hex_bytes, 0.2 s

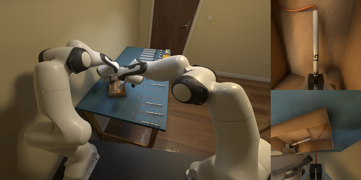R -128 585 688, -57 81 12, -21 0 -98, 1. L -218 678 835, 27 96 7, -95 27 -11, 7. Camera 1519, 0 69 72, 100 0 0

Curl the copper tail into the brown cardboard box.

8DF7EA9717B98F97AFFFF800800800800800800FE7
